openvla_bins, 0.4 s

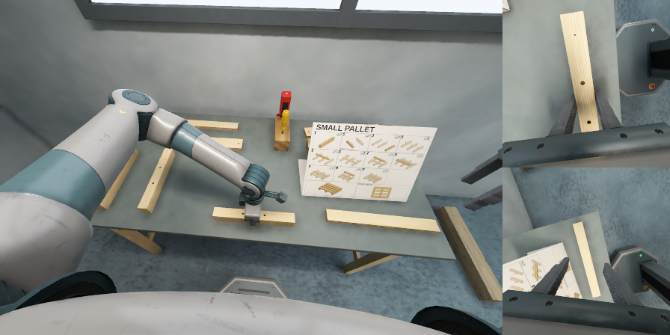R 571 63 506, 0 59 81, -48 71 -51, 76. L 8 185 733, 0 59 81, -8 81 -58, 39. Base. Head 5 54. Camera 726, 0 -59 -81

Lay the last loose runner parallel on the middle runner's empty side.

128 128 128 128 128 128 152 128 124 121 128 128 128 0 128 128 128 128 128
